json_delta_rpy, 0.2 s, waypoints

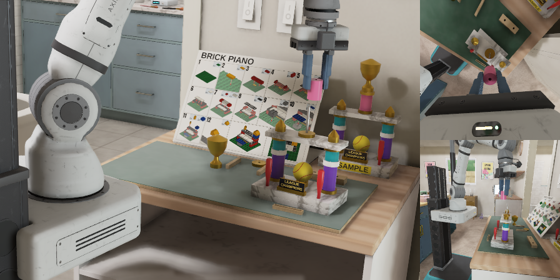R 505 -283 277, 1 0 -100, 76 -65 1, 28. Base. Camera -814 -917 568, 79 54 -28, 57 -82 5

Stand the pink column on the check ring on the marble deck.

{"arm": {"position": {"x": 10.8, "y": 9.7, "z": 7.0}, "rotation": {"roll": 0.1, "pitch": -0.1, "yaw": 0.0}, "grip": 0.20}, "base": {"forward": 0.1, "left": 0.0, "turn_left": 0.0}}
